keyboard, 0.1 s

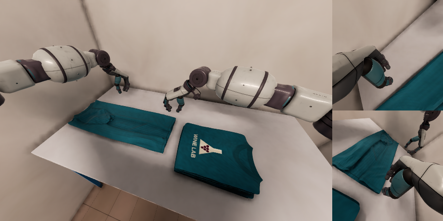R 46 454 499, 3 100 7, -96 1 28, 30, tips 22 33 153, 30 83 154, 6 83 154. L -318 444 696, -10 98 -18, -47 -20 -86, 30, tips 21 -33 153, 30 -83 155, 6 -83 155. Base. Head 9 43. Camera 562, 0 68 73, 100 0 0

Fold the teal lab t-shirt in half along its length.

R> r1 s1 k1 x1 L> x1
